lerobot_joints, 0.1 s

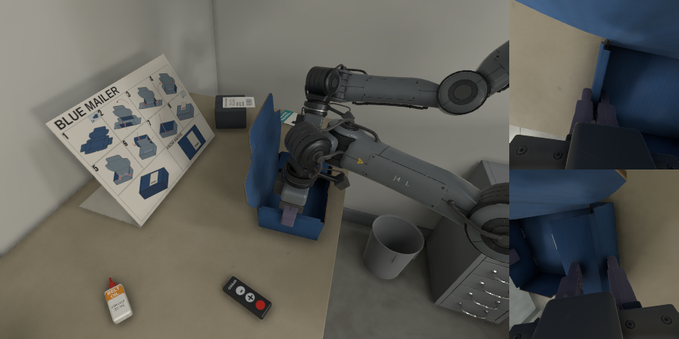R joints 34 -17 25 59 -71 -93 56, 567 -54 73, 1 42 -91, 6 -90 -42, 35. L joints 29 -3 -27 68 67 -97 -39, 560 159 54, 7 5 -100, 5 -100 -4, 9. Torso joints 540. Base. Camera 499 599 582, 24 -71 -66, -94 -33 2
{"right_j1.pos": 33.9, "right_j2.pos": -17.1, "right_j3.pos": 25.4, "right_j4.pos": 59.1, "right_j5.pos": -71.0, "right_j6.pos": -92.9, "right_j7.pos": 55.7, "right_grip.pos": 37, "left_j1.pos": 29.1, "left_j2.pos": -2.6, "left_j3.pos": -26.9, "left_j4.pos": 67.8, "left_j5.pos": 67.0, "left_j6.pos": -97.2, "left_j7.pos": -38.6, "left_grip.pos": 10, "t1.pos": 539.5, "forward.pos": 0.0, "left.pos": 0.0, "turn_left.pos": 0.0}

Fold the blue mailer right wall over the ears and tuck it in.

{"right_j1.pos": 32.2, "right_j2.pos": -15.4, "right_j3.pos": 17.8, "right_j4.pos": 61.0, "right_j5.pos": -67.9, "right_j6.pos": -91.8, "right_j7.pos": 57.7, "right_grip.pos": 37, "left_j1.pos": 28.4, "left_j2.pos": -3.2, "left_j3.pos": -26.2, "left_j4.pos": 67.6, "left_j5.pos": 66.9, "left_j6.pos": -96.0, "left_j7.pos": -38.7, "left_grip.pos": 0, "t1.pos": 539.0, "forward.pos": 0.0, "left.pos": 0.0, "turn_left.pos": 0.0}
